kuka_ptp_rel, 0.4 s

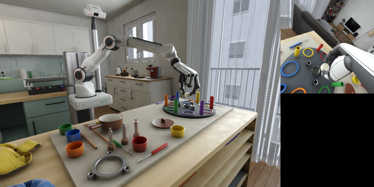R joints -38 44 63 -34 47 23, 715 477 134, 0 -1 -100, 96 26 -1, 31, tips 21 39 177, 34 91 178, 9 92 177, -14 61 80, -31 59 73. Torso joints 511. Base. Camera 1275 -280 315, -81 56 -20, 57 82 -3

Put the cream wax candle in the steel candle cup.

PTP_REL {A1 -1.12, A2 3.03, A3 1.22, A4 -1.73, A5 -4.42, A6 5.00}
GRIP(16.0)
SET_thumb({thumb_x 0.2, thumb_y 1.1, thumb_z -1.1})
SET_middle({middle_x 0.0, middle_y 0.2, middle_z 0.0})
SET_ring({ring_x -0.5, ring_y -0.8, ring_z 0.8})
SET_little({little_x 0.0, little_y -0.6, little_z 1.1})
